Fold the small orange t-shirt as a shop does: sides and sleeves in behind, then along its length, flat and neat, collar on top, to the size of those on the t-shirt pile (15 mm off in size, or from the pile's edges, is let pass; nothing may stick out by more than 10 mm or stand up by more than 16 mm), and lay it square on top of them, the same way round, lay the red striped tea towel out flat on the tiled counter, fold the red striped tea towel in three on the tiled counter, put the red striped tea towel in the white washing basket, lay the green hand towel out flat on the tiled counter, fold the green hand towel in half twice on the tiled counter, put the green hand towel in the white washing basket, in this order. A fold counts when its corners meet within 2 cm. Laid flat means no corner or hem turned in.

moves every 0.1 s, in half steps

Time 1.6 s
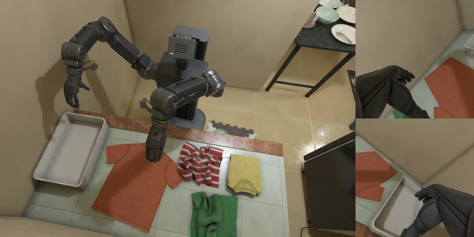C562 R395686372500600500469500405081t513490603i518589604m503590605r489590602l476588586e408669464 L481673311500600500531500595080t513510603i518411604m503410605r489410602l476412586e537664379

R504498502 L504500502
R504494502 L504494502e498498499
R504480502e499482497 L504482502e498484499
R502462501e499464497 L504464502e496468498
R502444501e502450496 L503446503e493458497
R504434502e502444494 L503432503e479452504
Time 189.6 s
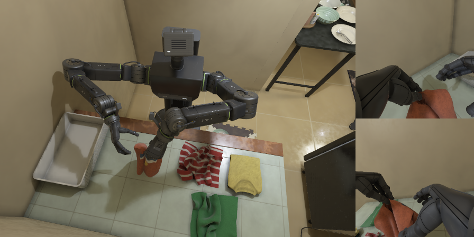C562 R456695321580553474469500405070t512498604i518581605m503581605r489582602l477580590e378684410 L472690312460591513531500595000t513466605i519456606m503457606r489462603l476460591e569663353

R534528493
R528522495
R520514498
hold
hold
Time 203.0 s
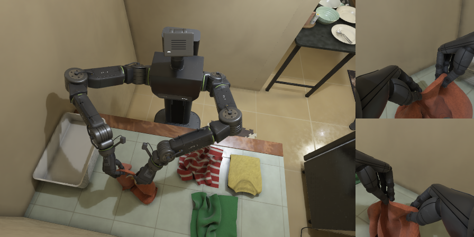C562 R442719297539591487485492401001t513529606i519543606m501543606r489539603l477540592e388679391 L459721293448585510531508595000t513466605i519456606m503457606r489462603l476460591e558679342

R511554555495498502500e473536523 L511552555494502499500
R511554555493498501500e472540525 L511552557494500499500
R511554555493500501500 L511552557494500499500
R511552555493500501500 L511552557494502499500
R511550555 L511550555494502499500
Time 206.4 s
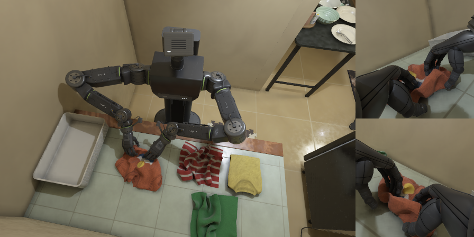C562 R449755335533591476490478403043t512511604i518567605m503567605r489566602l477567592e375703408 L465754333450587502542522588043t513489605i518433605m503433605r490435602l477433592e567697339

Rr501501500 Lr500497500
hold
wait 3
R503484503504502500500 L502486501503500499500
R503470503509504499500 L502472501506500496500
R503460503514506502500 L502460501509498493500
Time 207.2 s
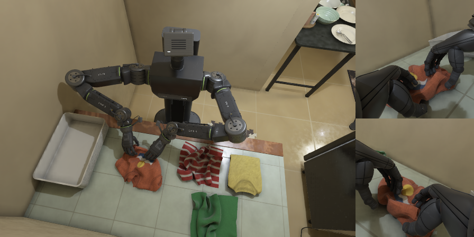C562 R449752335533592478488481402043t512512604i518567606m503567605r490567602l477569591e375702408 L465751332452587503542520589042t513488605i518433605m503433605r489433602l477431592e567695339

R500456500519506502500 L502456501510498491500
R498454499522506501500 L502454501513498490500e489436515
R497454497522506501500 L503456497514498488500
R495458496522506501500 L506460496514498487500
R493462495523508501500 L507462490515498485500
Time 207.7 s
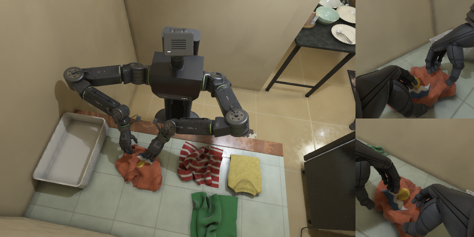C562 R448743335532594491484496401043t512512604i518567606m503567605r490567602l477569591e376696406 L466743332459590511541508591042t513488605i518433605m503433605r489433602l477431592e566682342

R485466485523512501500 L508466471514498482500
R473468476525514502500 L509470447516496478500
R461472464523514501500 L510472420515496476500
R454474454523514501500e514472478 L511476403515498476500
R453482452523516503500 L509482397515498476500
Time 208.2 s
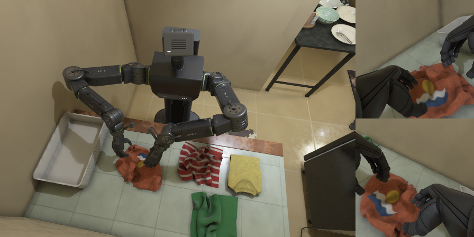C562 R440737328531595505474514404043t512512604i518567606m503567605r490567602l477569591e378690403 L468737318474594521539490592042t513488605i518433605m503433605r489433602l477431592e562675344

R456488451523516503500 L506490400515498476500
R459498454521518502500 L502498409514500478500
R462506457519518502500 L496506418513502480500e435538485
R465514461517518501500 L495516426512502481500e429540487
R468520462516516503500 L493524430512502483500
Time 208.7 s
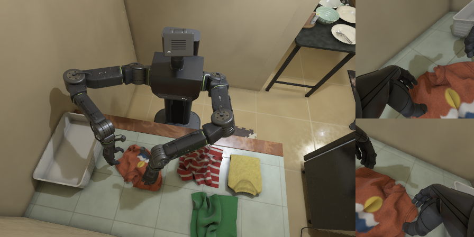C562 R432738320532594515464527411043t512512604i518567606m503567605r490567602l477569591e382687396 L468738301488594531537476590042t513488605i518433605m503433605r489433602l477431592e551682341

R472528464516516503500 L493530434512500483500
R476530466514514502500 L492534438509500484500
R478532469513514501500 L491534446508502486500
R481530472510512502500 L491534455506502487500
R488520482 L495526472504500491500
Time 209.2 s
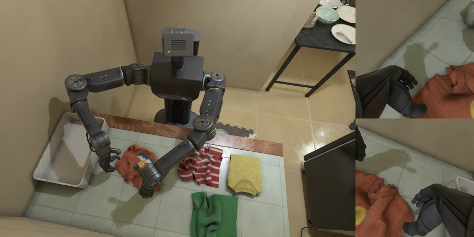C562 R426745312533592523454537419043t512512604i518567606m503567605r490567602l477569591e385687388 L466745287499592539535463586042t513488605i518433605m503433605r489433602l477431592e533693341

hold
L503504499499500497500
R503498503500500500500
hold
L503500503
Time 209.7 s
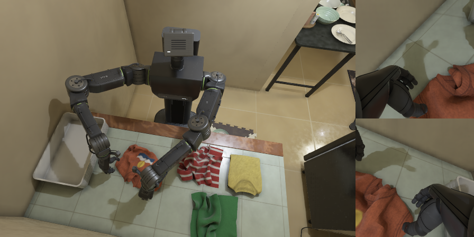C562 R426745311533592523453537420043t512512604i518567606m503567605r490567602l477569591e386688387 L466746286501592539534463586042t513488605i518433605m503433605r489433602l477431592e528696342

R502500501
hold
R504500502 L503500503
R504504502 L503506503
R504508502 L502510505e497520497
R504512502 L502512505
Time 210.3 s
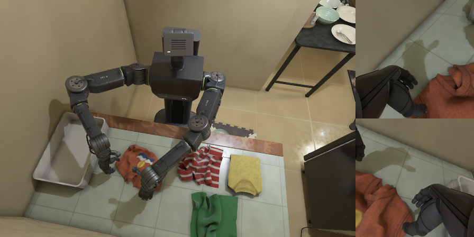C562 R426746311533592523453537420043t512512604i518567606m503567605r490567602l477569591e386688387 L466747286501592539534463586042t513488605i518433605m503433605r489433602l477431592e528697342

R504514502 L502514505
R503514503e502502494 L502514505
R503512503e504496495 L502514505
R503512503e505498493 L502512505
R504512502e502504494 L504512506500498500500
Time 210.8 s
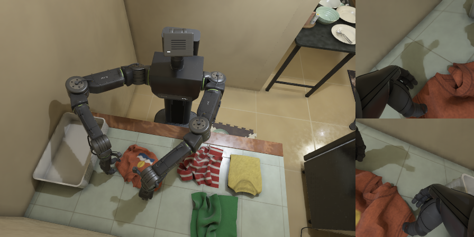C562 R426750311533592523453537420043t512512604i518567606m503567605r490567602l477569591e386688387 L466750286501592539534463586042t513488605i518433605m503433605r489433602l477431592e529699342

R504512502 L504512506
R504512502 L504512506
R503514503 L502512505
R503514503 L504512506
R503514503 L504512506e501516498
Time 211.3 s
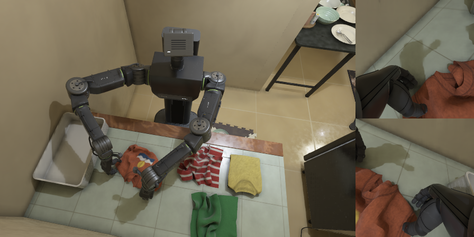C562 R427752311533592523453537420043t512512604i518567606m503567605r490567602l477569591e386690386 L466753287500592539533463587042t513488605i518433605m503433605r489433602l477431592e529701341

R505512504 L506514507e504522495
R504512506 L505514509
R504510506 L503512508
hold
R503502503
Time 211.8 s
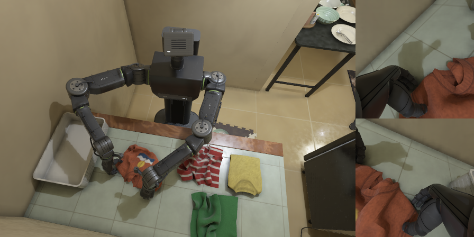C562 R427755312533592523453537420043t512512604i518567606m503567605r490567602l477569591e386690386 L466756287500592539533463587042t513488605i518433605m503433605r489433602l477431592e531703340

hold
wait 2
Rt500501500i500499500l500499500 Lt500499500m500501500r500501500
Rt500505500i500495500m500495500r500495500l500494500 Lt500494500i500505500m500505500r500505500l500505500
R503500503501500498500t500505500i500495500 L505500504m500505500
Rt500505500i500494500m500495500r500495500l500494500 Lt500495500i500505500m500505500r500505500l500505500
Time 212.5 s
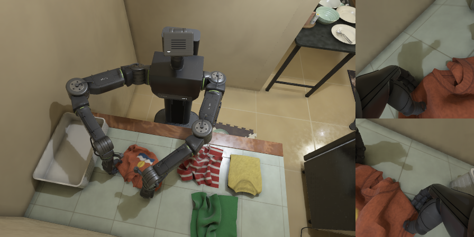C562 R427756312533591523453537420035t513515604i518563606m503563605r490563602l477564591e386690386 L466756288500592539533463587034t513484605i518437605m503437605r489437602l477435592e531703340

Rt500504500i500494500m500495500r500495500l500495500 Lt500496500i500504500m500505500r500505500l500505500
R503498503t500504500i500494500m500495500r500495500l500494500 Lt500496500i500504500m500506500r500505500l500505500
Rt500504500i500494500m500495500r500495500l500495500 L505498504t500496500i500504500m500506500r500505500l500505500
R505500504t500504500i500494500m500495500r500495500l500495500 L504500506t500496500i500504500m500506500r500505500l500505500
Rt500504500i500494500m500495500r500495500l500495500 Lt500495500i500504500m500506500r500505500l500505500
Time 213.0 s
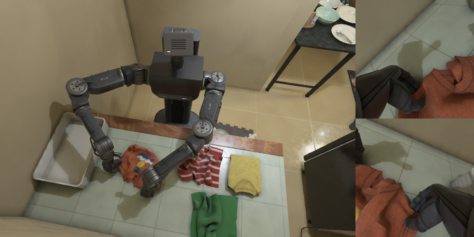C562 R427756312534591523454538420020t513522604i518553606m503555605r490555602l477555591e386691386 L466756288500592539533463587020t513478605i518444605m503447606r489445602l477443592e532703340

Rt500504500i500494500m500495500r500495500l500495500 L502500505500502500500t500495500i500504500m500506500r500505500l500505500
Rt500504500i500493500m500495500r500495500l500495500 Lt500495500i500504501m500506500r500505500l500505500
Rt500505500i500493500m500495500r500495500l500495500 L503498503t499495500i500504501m500506500r500505500l500505500
Rt500505500i500493499m500495500r500495500l500495500 Lt499495500i500506500m500506500r500506500l500505500
Rt500505500i500492498m500495500r500495500l500495500 Lt500495500i500508500m500506500r500506500l500506500
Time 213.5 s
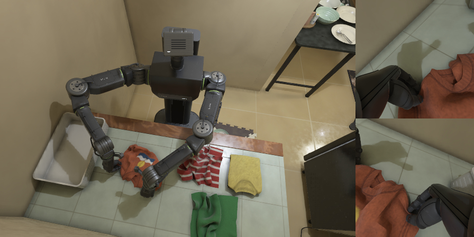C562 R427756313534591523454538420004t513528605i518543606m503547605r490547602l476547592e386691386 L466757288501592540534463586004t512470605i518451606m503456606r489453602l476452592e532703340

Rt500505500m500495500r500495500l500495500 Lt500494499i500507499m500506499r500506500l501506500
Rt500505500m500495500r500495500l500495500 Lt500494500i500508499m500505499r500506500l501506500
Rt500507500m500494500r500495500l501495500 Li500507498r500506500l500506500
Rt500508500m500494500r500495500 Lt500493499
Rt500509499 Lt500491497m501504498
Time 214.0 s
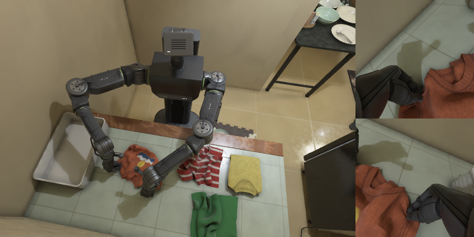C562 R428756313534591523454538420000t512532606i518540605m503541607r490540603l477540592e386691386 L466756288501592539534463586000t512468606i518457606m503459606r489462603l476460592e532703340

Rt501511497i499496498m500497498 Lt502480492i498509496m501507496
Rt502522492i498490496m501493496 Lt503470486i498515494m502510495
Rt503531485i498485492m502490494 Lt504467483i498517492m502511495
Rt505534483i499482491m502489494
R501496503 L503496503i499518492
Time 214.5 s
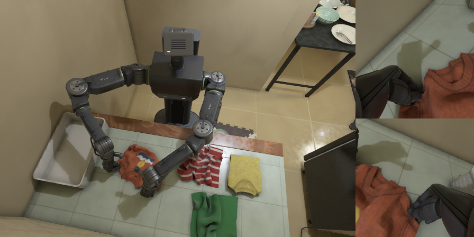C562 R428756313534591523454538420000t510539604i517540605m502541607r490538602l477540592e386691386 L466756288501592539534463586000t513466605i518457606m503461606r489462603l476460592e532703340

R501484503497498501500 L506484507499500502500m502509494
R498472504497498503500 L508472508497498503500t504468483
R497460503494496504500 L511458511493498506500t504467483
R496452505492496503500 L512450512493498506500
R494446504491494505500 L512446512493500506500
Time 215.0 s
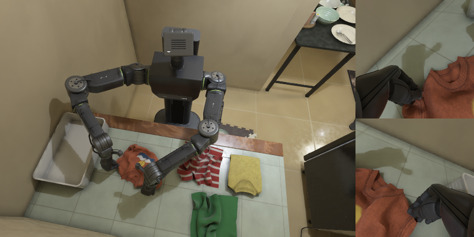C562 R427750313532592521454535418000t511541604i518539604m502542607r490538602l477540592e385689388 L467751289498593537534466588000t513464605i518460605m503461606r489462603l476460592e538700339

R494444504491494505500 L512444512493500506500
R495444502491494505500 L512444512493500506500
R495448502491496505500 L512446512493498506500t504473485
R497452503494496504500e502482512 L511450509493498506500e525470502
R497460503494496504500 L509458508
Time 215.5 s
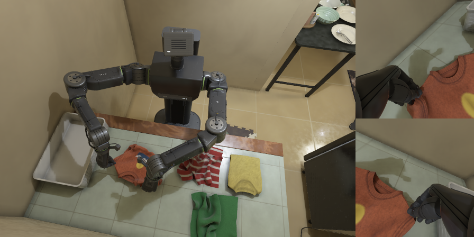C562 R425739313528595516457527414000t511541604i518539604m502542607r490538602l477540592e384686392 L469739291494595531534473590000t512460604i518461605m503460606r489462603l476460592e545693339

R498472504 L508472508497500503500
hold
hold
hold
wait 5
R503484499497496501500 L509486504497498503500
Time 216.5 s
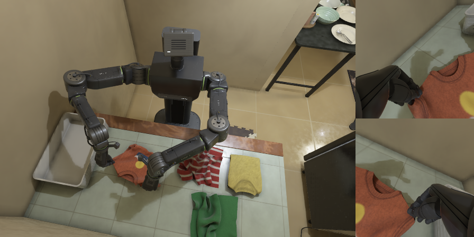C562 R424736313527595515457526413000t511541604i518539604m502542607r490538602l477540592e384685393 L470736292493595530535474590000t512460604i518461605m503460606r489462603l476460592e547691339

R506470496493492501500 L517470507494496504500
R507454494489490504500 L525456508489496504500
R508446492488488503500 L528448510489494506500
R508440491485486504500 L530444511487494505500
R509436489485484504500 L531440509487494505500
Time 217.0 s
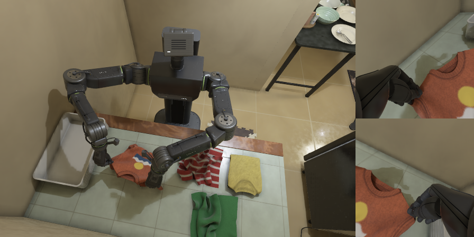C562 R425728311524597510463519409000t511541604i518539604m502542607r490538602l477540592e384683394 L474728293489597523532481593000t512460604i518461605m503460606r489462603l476460592e554686340

R510434487483484504500 L530436506486492507500e538462514
R511430485483484504500e508478501 L531432504486492507500
R511430485482486506500 L530430502484492506500
R511428485482488506500 L529430499484492506500
R510430482481490503500 L525430498482492506500
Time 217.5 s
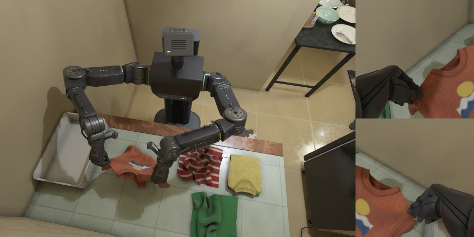C562 R427714307520598501473506404000t511541604i518539604m502542607r490538602l477540592e385679394 L479715293483598512527493596000t512460604i518461605m503459606r489462603l476460592e562678343

R511430481481492503500 L525428498482492506500
R512432481481492503500 L523430497482492506500
R512434483483494504500 L521432496484492506500
R512438483484494502500 L519436495485492504500
R512442483484494502500e513482495 L518440494485494504500
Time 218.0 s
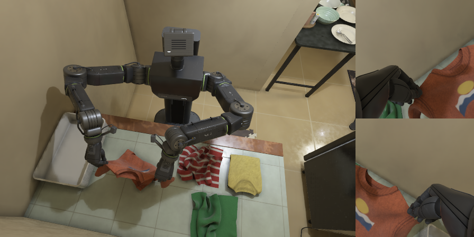C562 R429700303518598490479494402000t511541604i518539604m502542607r490538602l477540592e387676394 L484700291479598498522506597000t512460604i518461605m503459606r489462603l476460592e566673346

R511448485487494501500 L515446496488494503500
R510456487488494502500 L512452497488494503500
R508470492 L510468498e502484510
hold
R502492501497500501500 L504494502
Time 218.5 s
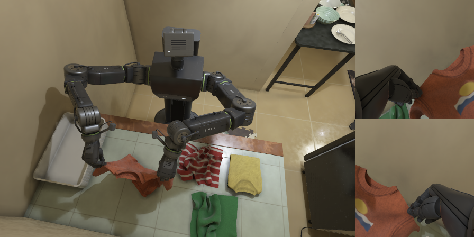C562 R430692300518597484482487402000t511541604i518539604m502542607r490538602l477540592e389674393 L486692289477597491518514597000t512460604i518461605m503459606r489462603l476460592e568669348

hold
R501498503
hold
hold
R503490503e502492496 L501490503e499494497
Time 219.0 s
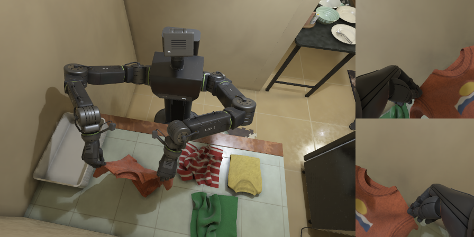C562 R430691300518597483482486403000t511541604i518539604m502542607r490538602l477540592e389674393 L486691289477597490518514597000t512460604i518461605m503459606r489462603l476460592e568669349

R504478502e502478496 L501478503e499482497
R504462502e502462496 L501462503e499466497
R503446503e503450497 L503446503e498452499
R501434503e503444497 L504434502e496446500
R501432503e504442495 L504432502e496444500
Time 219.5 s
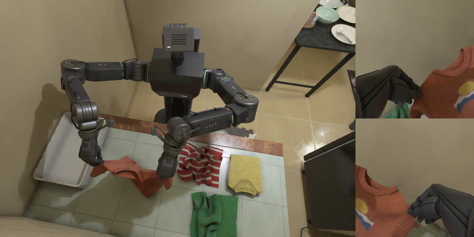C562 R430683300518597483482486403000t511541604i518539604m502542607r490538602l477540592e389666393 L486683289477597490518514597000t512460604i518461605m503459606r489462603l476460592e568661349

R501438503e503444497 L501438503e496446498
R503444503e502446496 L501444503e498448499
R503446503e502446496 L501446503e498448499
R503444503e502446496 L504444502e498448499
R501444503e502446496 L503444503e498448499
